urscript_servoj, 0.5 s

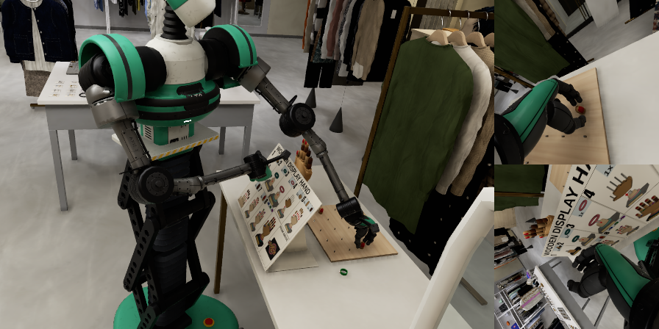R joints 33 2 -82 88 82 -50 89, 125 291 276, -78 63 4, 25 37 -90, 28, tips 15 25 124, 21 69 125, 4 68 125, -12 69 122, -28 71 109. L joints 54 27 -110 28 51 -51 119, 499 470 35, 2 8 -100, -20 -98 -8, 28, tips 15 -25 124, 24 -68 125, 7 -68 125, -10 -40 66, -21 -40 60. Torso joints 455. Base. Camera 909 -697 937, -57 67 -48, 72 69 10
servoj([0.5822, 0.0375, -1.4386, 1.5295, 1.4277, -0.8748, 1.5526]) # right
rq_move(181) # right
set_thumb([0.015, 0.025, 0.124]) # right
set_index([0.021, 0.069, 0.125]) # right
set_middle([0.004, 0.068, 0.125]) # right
set_ring([-0.012, 0.069, 0.122]) # right
set_little([-0.028, 0.071, 0.109]) # right
servoj([0.9382, 0.4674, -1.9244, 0.4930, 0.8978, -0.8901, 2.0702]) # left
rq_move(181) # left
set_thumb([0.015, -0.025, 0.124]) # left
set_index([0.024, -0.068, 0.125]) # left
set_middle([0.007, -0.068, 0.125]) # left
set_ring([-0.010, -0.040, 0.066]) # left
set_little([-0.021, -0.040, 0.060]) # left
set_torso([0.455])
set_base([0.000, 0.000, 0.0000])

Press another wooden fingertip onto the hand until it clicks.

rq_move(180) # right
servoj([0.9386, 0.4677, -1.9249, 0.4935, 0.8972, -0.8905, 2.0710]) # left
rq_move(217) # left
set_thumb([0.015, -0.031, 0.124]) # left
set_index([0.024, -0.058, 0.125]) # left
set_middle([0.007, -0.061, 0.125]) # left
set_base([0.000, 0.000, 0.0001])
